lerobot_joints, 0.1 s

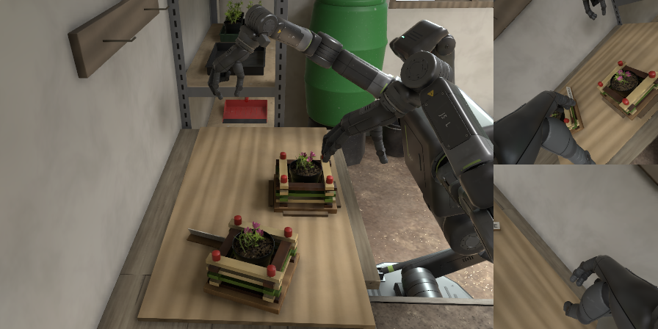R joints 132 26 -84 66 -92 83 -153, 662 -133 256, 0 0 -100, 97 25 0, 35, tips 15 22 125, 24 72 126, 6 72 126, -10 40 66, -22 39 59. L joints 155 65 -80 125 111 -97 52, 360 225 255, 0 0 -100, -97 24 0, 96, tips 15 13 123, 21 -105 124, 4 -106 125, -13 -107 122, -28 -104 102. Torso joints 120. Base. Camera 564 981 709, 4 -85 -53, -100 -3 -2
{"right_j1.pos": 132.2, "right_j2.pos": 26.3, "right_j3.pos": -84.0, "right_j4.pos": 65.8, "right_j5.pos": -91.6, "right_j6.pos": 82.7, "right_j7.pos": -153.2, "right_grip.pos": 37, "right_thumb_x.pos": 15.1, "right_thumb_y.pos": 21.8, "right_thumb_z.pos": 124.7, "right_index_x.pos": 23.8, "right_index_y.pos": 71.8, "right_index_z.pos": 125.8, "right_middle_x.pos": 6.5, "right_middle_y.pos": 72.3, "right_middle_z.pos": 125.7, "right_ring_x.pos": -9.9, "right_ring_y.pos": 40.2, "right_ring_z.pos": 66.1, "right_little_x.pos": -21.7, "right_little_y.pos": 39.3, "right_little_z.pos": 59.4, "left_j1.pos": 154.5, "left_j2.pos": 65.5, "left_j3.pos": -80.2, "left_j4.pos": 125.4, "left_j5.pos": 110.9, "left_j6.pos": -96.8, "left_j7.pos": 51.9, "left_grip.pos": 100, "left_thumb_x.pos": 15.4, "left_thumb_y.pos": 12.6, "left_thumb_z.pos": 122.6, "left_index_x.pos": 21.1, "left_index_y.pos": -105.2, "left_index_z.pos": 124.4, "left_middle_x.pos": 3.6, "left_middle_y.pos": -105.8, "left_middle_z.pos": 125.2, "left_ring_x.pos": -12.9, "left_ring_y.pos": -107.1, "left_ring_z.pos": 121.6, "left_little_x.pos": -27.8, "left_little_y.pos": -104.0, "left_little_z.pos": 102.4, "t1.pos": 119.8, "forward.pos": 0.0, "left.pos": 0.0, "turn_left.pos": 0.0}

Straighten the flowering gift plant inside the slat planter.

{"done": true}
